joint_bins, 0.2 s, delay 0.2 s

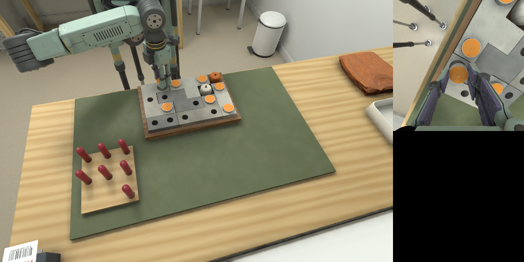R joints 39 103 -57 144 -55 98 -26, 416 144 100, 0 0 -100, 69 72 0, 36. Torso joints 618. Base. Camera 1011 282 701, -53 0 -85, -4 100 3

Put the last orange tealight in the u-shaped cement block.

128 127 126 129 126 127 128 71 128 128 128 128
